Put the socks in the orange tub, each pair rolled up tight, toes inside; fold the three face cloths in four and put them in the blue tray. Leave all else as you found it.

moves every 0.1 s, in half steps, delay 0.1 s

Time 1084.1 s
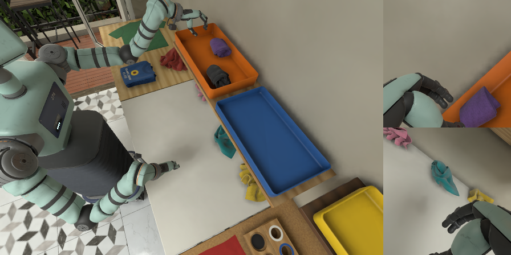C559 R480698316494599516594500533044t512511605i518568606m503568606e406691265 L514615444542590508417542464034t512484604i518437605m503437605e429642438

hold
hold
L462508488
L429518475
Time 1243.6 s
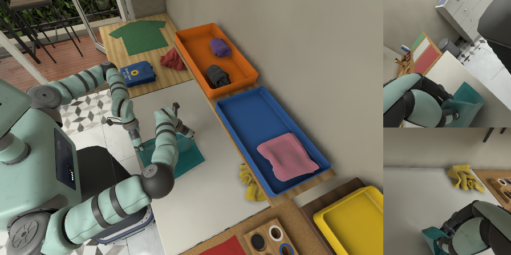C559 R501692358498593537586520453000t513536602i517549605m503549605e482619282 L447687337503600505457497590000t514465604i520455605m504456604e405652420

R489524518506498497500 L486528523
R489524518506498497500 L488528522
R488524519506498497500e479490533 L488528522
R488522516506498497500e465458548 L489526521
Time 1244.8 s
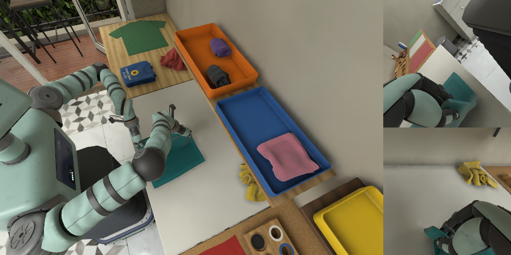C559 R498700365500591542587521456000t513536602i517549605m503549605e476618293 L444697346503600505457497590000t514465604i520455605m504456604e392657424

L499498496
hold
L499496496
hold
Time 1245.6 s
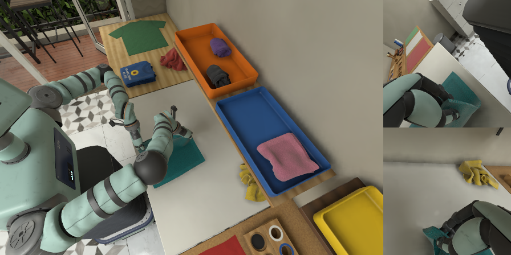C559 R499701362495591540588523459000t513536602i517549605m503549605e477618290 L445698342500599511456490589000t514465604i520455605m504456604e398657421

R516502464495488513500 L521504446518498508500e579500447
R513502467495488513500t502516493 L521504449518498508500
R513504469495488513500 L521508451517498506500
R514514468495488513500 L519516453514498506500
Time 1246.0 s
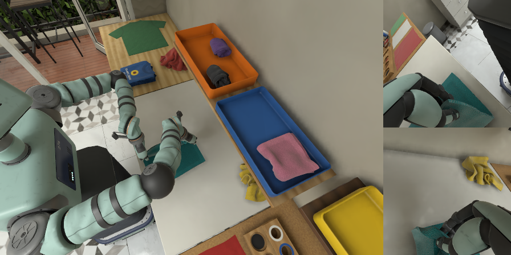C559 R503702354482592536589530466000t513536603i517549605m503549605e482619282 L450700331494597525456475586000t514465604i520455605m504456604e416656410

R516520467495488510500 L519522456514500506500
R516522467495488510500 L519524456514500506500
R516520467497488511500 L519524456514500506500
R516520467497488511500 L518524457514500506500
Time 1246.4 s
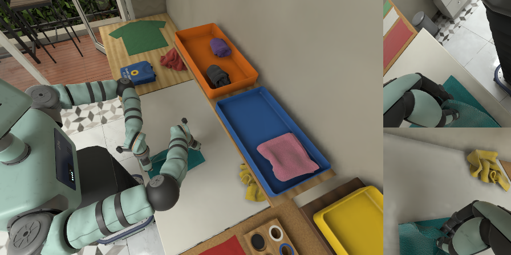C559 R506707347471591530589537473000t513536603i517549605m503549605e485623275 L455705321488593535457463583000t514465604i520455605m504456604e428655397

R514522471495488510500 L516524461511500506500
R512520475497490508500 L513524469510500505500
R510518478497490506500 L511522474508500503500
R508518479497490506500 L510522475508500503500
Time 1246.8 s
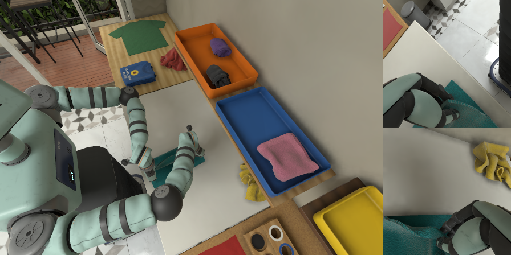C559 R509712341462589525588543480000t513536603i517549605m503549605e487628270 L458711314484588544459454579000t514465604i520455605m504456604e435655384

R508518479498490507500 L510522475508500503500
R510520478498488507500 L510524475508500503500
R508518482497488506500i499486495 L510522478508500503500
R505514487497490506500 L506518483508500503500
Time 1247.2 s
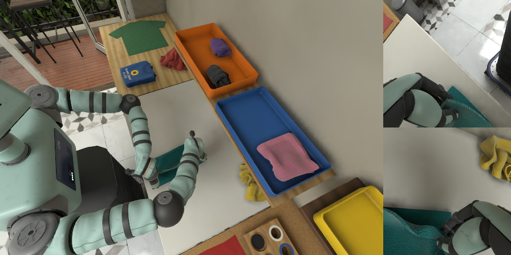C559 R511717336456588520587547486000t513536603i517549605m503548605e488633267 L461717308481585549461447575000t514465604i520455605m504456604e437657374

R502512490497490506500 L503516489506500503500
R500514492498490507500 L502514490506500503500
R503514492500488506500 L502514490506500503500
R503512492498488504500 L503516489507500502500
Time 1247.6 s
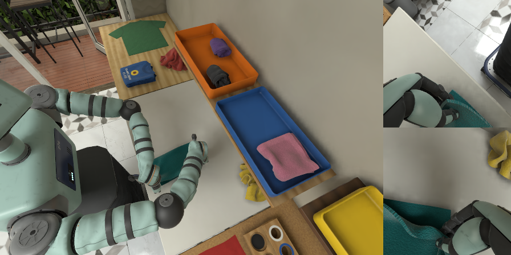C559 R512721334450585515586551492000t513535603i517548605m503548605e488637266 L462721306478581554463442572000t514465604i520455605m504456604e438658367

R502508493498492504500 L502512493
hold
Rt502518492 L497498500500500500500
hold
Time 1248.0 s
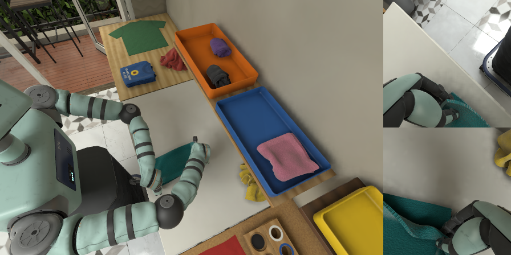C559 R513723332447584512584553496000t513535603i517548605m503548605e488640266 L463723304477580556463440571000t514465604i520455605m504456604e439659363

hold
Ri500486494m501493497
hold
R497496503 L500498503
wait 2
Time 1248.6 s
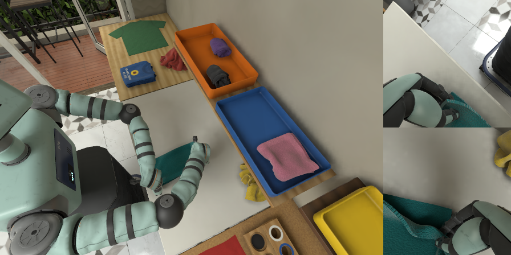C559 R513723333447584512585553496000t513535603i518548605m503548605e488640266 L463723305477580556463440571000t514465604i520455605m504456604e438659363

hold
hold
R499496501499498496500t502516493i499488495m500494497
R500496500499496493500t501507497i500494497m500497498
R500494500499496493500t500496501i500501500m500502500
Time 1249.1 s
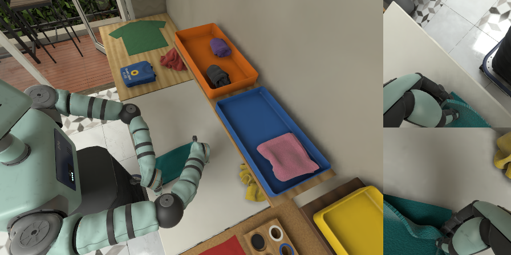C559 R513723333449585511586552497000t513535603i517548605m503548605e488640267 L463723305477580556463440571000t514465604i520455605m504456604e438659363

R500494500500494494500t499493501i500502500m500503500
R499494501500494494500t499489501i500505500m500506500
R499496501499496493500t499493501i500503500m500503501
R500496500499496493500t500493500i500505500m500505500
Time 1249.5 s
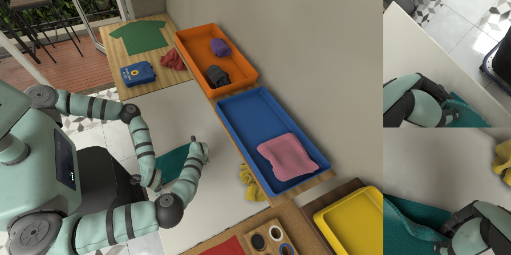C559 R514722333453588509588547500013t513527604i518552605m503552605e488639266 L463723305477580556463440571000t514465604i520455605m504456604e438659363

R500494500500494492500t500498500i500503500m500502500
R506494503500494492500t500498500i500503500m500502500
R511496503501492489500t500499500i500502500m500502500
R514496503501492489500
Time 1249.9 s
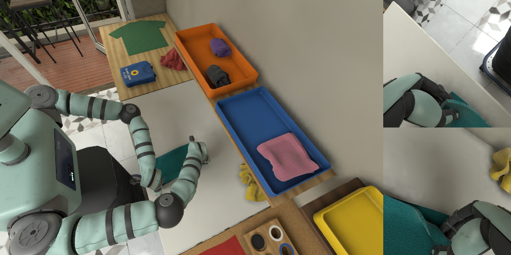C559 R515722333458590507591542504020t512523605i518556605m503555605e488638266 L463723305477580556463440571000t514465604i520455605m504456604e438659363

R514496503501492489500t500499500i500501500
R514496503501490489500
R514496503502490490500t500499500i500501500m500501500
R514494503502492490500e498498507
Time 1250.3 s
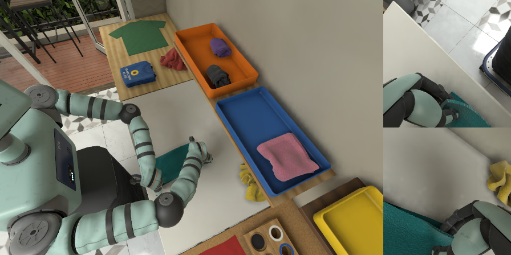C559 R519722334465594504593534511022t512522605i518557605m503557605e488638267 L463723305477580556463440571000t514465604i520455605m504456604e438659363

R517494504501494489500t500499500
R517492504502494487500
R514494503503494489500t500499500i500501500
R514494503502494490500
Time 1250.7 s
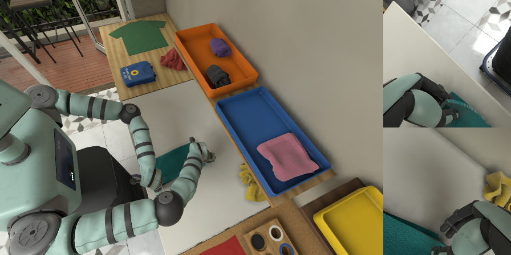C559 R524721334473596504595526516023t512521604i518558605m503558605e488637268 L463723305477580556463440571000t514465604i520455605m504456604e438659363

R514492503502494490500t500499500m500501500
R513482505503492486500
R511472503504492483500t500499500i500501500
R513468502505492482500
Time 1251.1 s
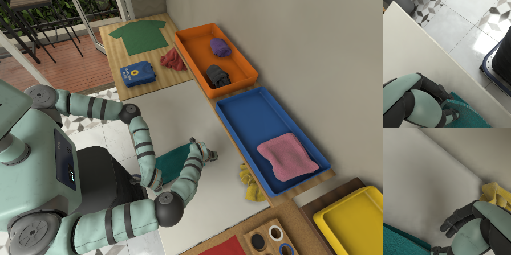C559 R528719335481598504596517522025t512521604i518558605m503558605e488637267 L463723305477580556463440571000t514465604i520455605m504456604e438659363

R511470503504492483500
R504480502502494490500
R499492501502498496500
hold
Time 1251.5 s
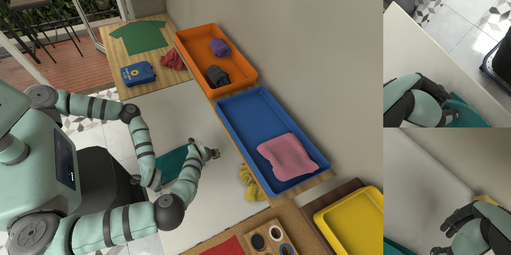C559 R530715336491599506596507527026t512520604i518559605m503559605e489633265 L463723305477580556463440571000t514465604i520455605m504456604e438659363

hold
R497496500 L496496501
L496494504t500487495i497508497m500503499
L496494504t499499499i498500499m500498500
L496494504t499505501i499497501m500496501
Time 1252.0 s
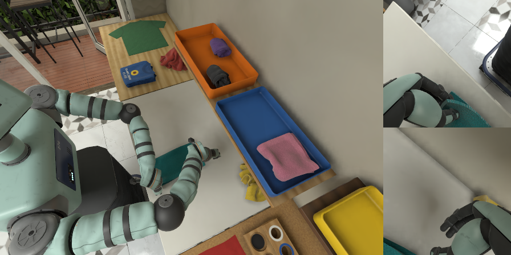C559 R530715336491599506596507527026t512520604i518559605m503559605e489633265 L463723305477580556463440571000t514465604i519455605m504456604e438659364

L496494504t499510501i500493501m500491501
L497494503t499507501i500496501m500495501
L497494503t500508500i500494500m500493500
R497494497t501499500m500501500 Lt500502500i500499500m500499500
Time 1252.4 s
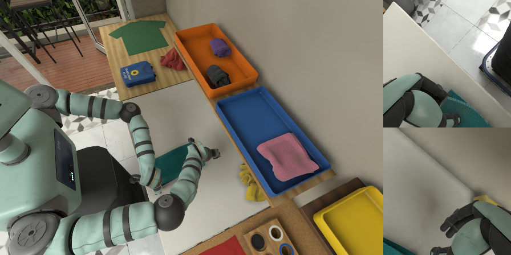C559 R530715336491599506596507527026t512520604i518559605m503559605e489633265 L463722306477580556463440571011t513472605i518449606m503449605e439658364

R497486481503492494500 L499494493t500504500i500496500m500497500
R493478466503484489500i500501500 L504494483t500502500i500498500
R492474456505480487500t500499500 L507494478t500503500i500497500m500497500
R492474456506480489500m500501500 L508492476
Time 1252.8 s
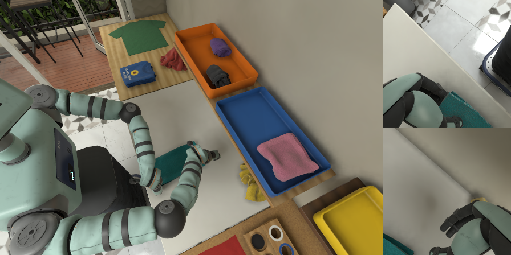C559 R530713332495600507595503532027t513519604i518559605m503559605e490631259 L463722304477580556463440571018t512476604i518445606m503445605e439658363

R493474457506480489500e503482441 L507486478t500502500i500497500m500498500
R492474459505480487500t500499500e500484441 L505480482t500502500m500498500
R492474459505480487500e497492438 L505478485t500502500m500498500
R492476461506480489500e494492440 L505480485
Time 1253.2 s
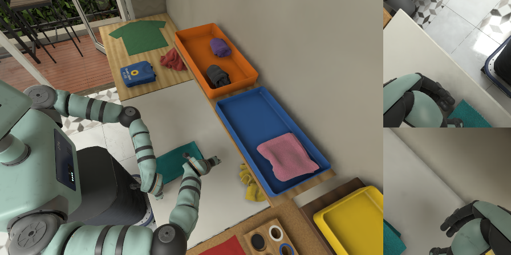C559 R529707322503599512588492546029t513519604i518560605m503560605e490627245 L465719299477579556463439571023t512478604i518443606m503443605e440657358

R494484476 L501486489
R496494493501496499500
hold
hold
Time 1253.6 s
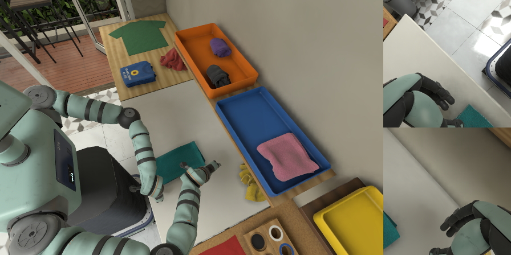C559 R528704317507599515583486554029t513518604i518560605m503560605e490626236 L466717296477580556463440571025t512479604i518442606m503442605e440655355

hold
hold
R494494487501492499500i500501500 L498492504494488497500t500501500i500499500m500499500
R491490476503484497500t500499500m500501500 L498486510488476492500
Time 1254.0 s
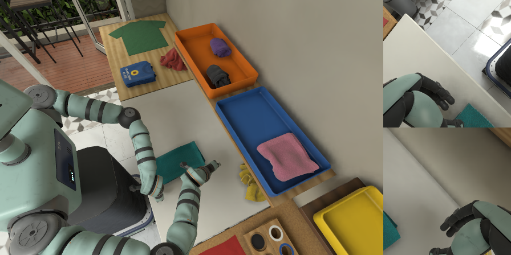C559 R528705317507599515583486554029t513518604i518560605m503560605e490626236 L466717297477580556463440571025t512479604i518442606m503442605e440655355

R490490471503480497500 L497484511486470491500
R489490473503480497500 L497484511486470491500t501501500i500499500m500499500
R490490471503480497500 L495486510486470491500
R490490471503480497500 L495486510486470491500t500501500i500499500
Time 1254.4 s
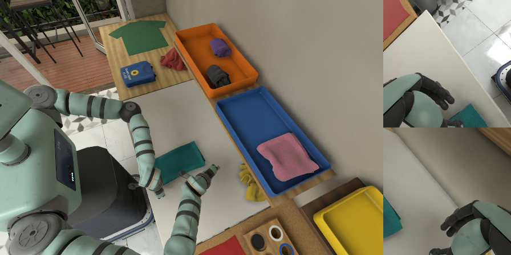C559 R527703312507598518574483565031t513518604i518561605m503561605e488625228 L466715298472586543446449567027t512480604i518441606m503441605e440655364

R490490471503480497500 L497484511488472492500t500501500
R490490471501480499500t500499500i500501500 L497484511488472492500t500501500i500499500m500499500
R490490474503480497500 L494486511486470491500t500501500
R490490474503480497500m500501500 L494488511488470490500t500501500
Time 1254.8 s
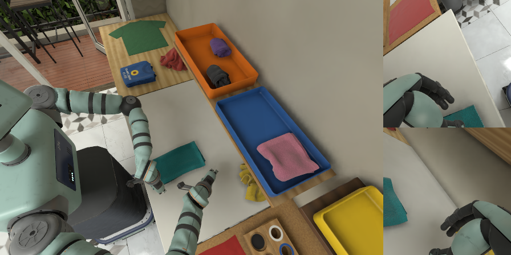C559 R525702305505598521563480575031t513518604i518561605m503561605e485622222 L465712300470591528429459557029t513481604i518440606m503440605e439655372

R490490471503480497500 L492494515492470488500
R490490471503480497500t500499500 L489498518495468486500t500501500
R490490471503480500500 L486502518496466484500
R490490471503480500500 L486502521498466486500i500499500
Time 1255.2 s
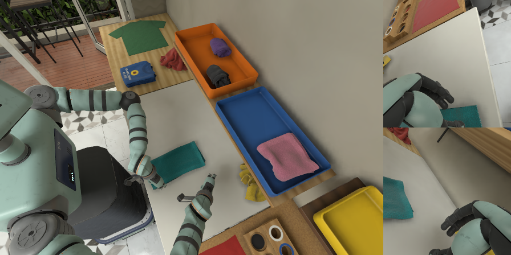C559 R523700299504597524551477583033t513517604i518562605m503562605e483619217 L464711302474596514414470541030t513482604i518440606m503439606e437655378

R490490474503480497500 L486502521498468486500
R491490476503482497500 L488502519496468484500t500501500m500499500
R494492484501490499500 L486502518495466486500
L486502518496466487500
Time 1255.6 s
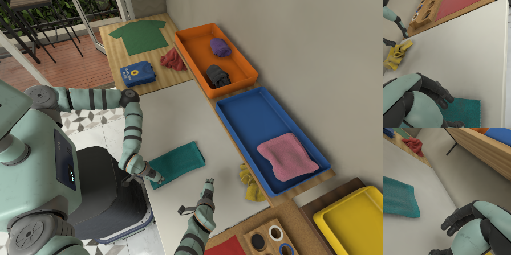C559 R522698293502596527537474589033t512516604i518562605m503562605e481615214 L462712306483598506403482518031t513482604i518439606m503439606e435657382

L486502518498466486500
L488502519498466486500
L486502518496468484500
L485504519496468484500t500501500i500499499
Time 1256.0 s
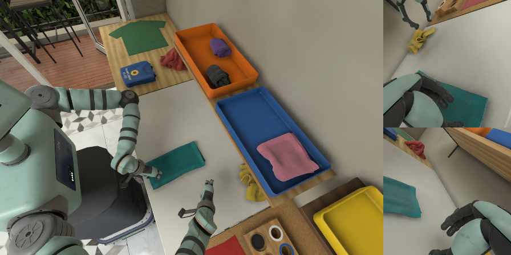C559 R521698292502596527536474590033t512516604i518562605m503562605e481615214 L460713310492600500401492493032t512483604i518439606m503438606e433660383

L485502519498466486500
L486502518498466486500m500499500
L488504516498466486500
L487504515498470486500e473550492
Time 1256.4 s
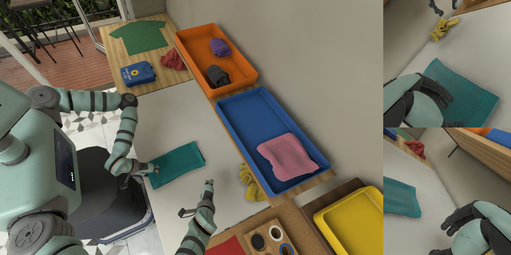C559 R521698292502596527536474590033t512516604i518562605m503562605e481615214 L458715314504600497405503468033t512484604i518438605m503438606e431665382

L490500509499482490500e475544496
hold
L499498501500498500500
hold
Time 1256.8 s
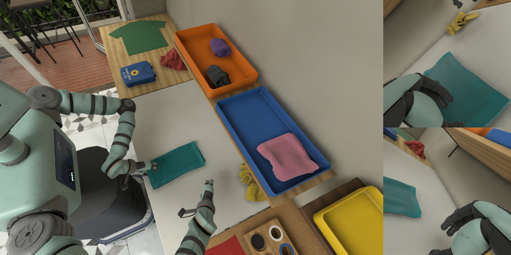C559 R521698292502596527536474590033t512516604i518562605m503562605e481615214 L457715316512599497411509455034t512484604i518438605m503437606e427672381

L497498500t500502500i500498500m500499499
L496510501500502497500e487516501
L496524501t500503500i500497500m500497500e476532500
L496530501502502496500e475536499
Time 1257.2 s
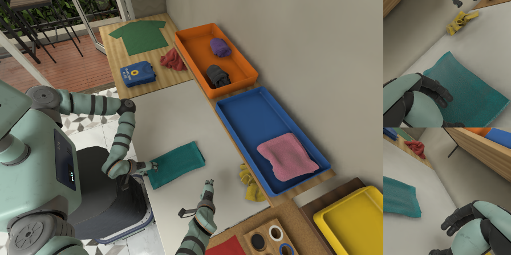C559 R521698292501596527536474590033t512516604i518562605m503562605e481615214 L457716316512599497411509455036t512485604i518436605m503437605e426674381

L497530500e476530497
L497522500e482522498
L497512500i499500500m500501500e486516499
L497506500e489514499
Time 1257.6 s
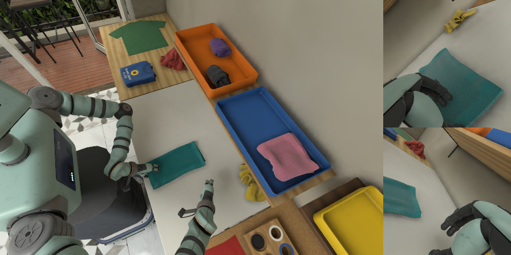C559 R521698292502596527536474590033t512516604i518562605m503562605e481615214 L457723316514599497411511456040t512487604i518435605m503434605e421680381

L499506501e489512499
L499506501e489510499
L496506501t501500500e490510498
Lm500499500e494506500
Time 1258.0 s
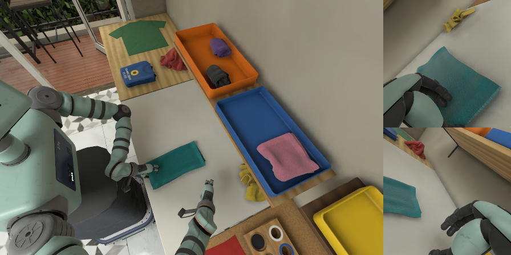C559 R521698292502596527536474590033t512516604i518562605m503562605e481615214 L457725316514599497411511456039t512486604i517435605m503435605e418684381

L499504501
hold
Lt501501501i501501501
L499502501501500499500t500499501i501502501m500502501
L500502503502500496500t500497500i500502500m500501500
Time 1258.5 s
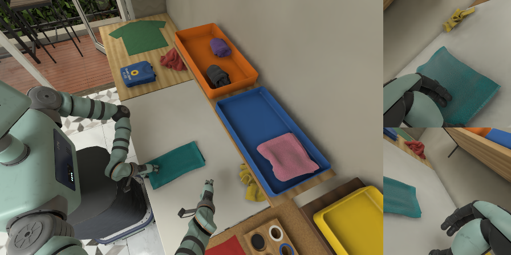C559 R521698292502596527536474590033t512516604i518562605m503562605e481615214 L457725316514599497411511456038t513486604i517435605m503435605e417684381

L503504503502500496500t501487498i500508498m500504499e492508500
L503504503503500494500t502479495i499513497m500507498e487512498
L503502503503500494500t502480495i499513497m500507499e490510498
L500500503502500496500t501485496i500511498m500507499e490510498
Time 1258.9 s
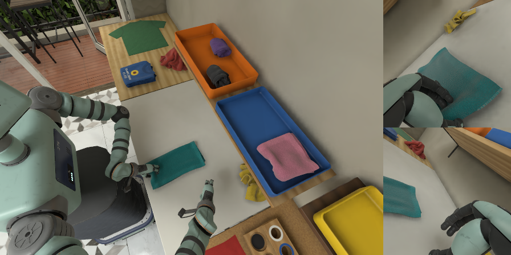C559 R521698292502596527536474590033t512516604i518562605m503562605e481615214 L458725316517599499411514456022t514475603i518442604m503439604e416686380

L500498503502500496500i500510498m500506499e490510498
L501498501503500494500t500491497i500510498m500506500e492508497
L503500503502500493500t500490496i500510497m500506499e493506498
L501500504502500493500t500489496i500510497
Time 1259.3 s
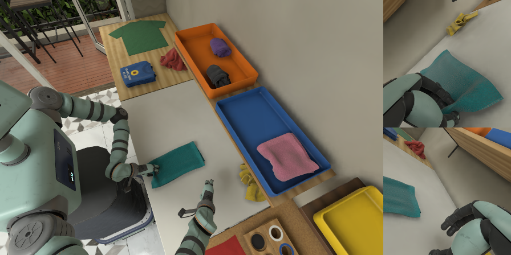C559 R521698292502596527536474590033t512516604i518562605m503562605e481615214 L459725317520598500412518456009t514468602i518448604m503446603e413689379

L500498503503500494500t500488496m500505499
L501498501503500494500i499510497
L503498503503500494500t500487495i499510497m500505499e494504497
L500498503i499511497m501505499
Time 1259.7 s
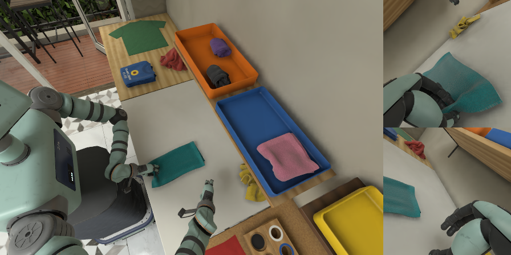C559 R521698292502596527536474590033t512516604i518562605m503562605e481615214 L459725317524597502413523457007t514467602i518449604m503448604e412689379

Lm501506499
Lt501486495i500511496
Li500512496
Lm500506498
Lt500485494
L499498501i499512495m500507498
L501498501
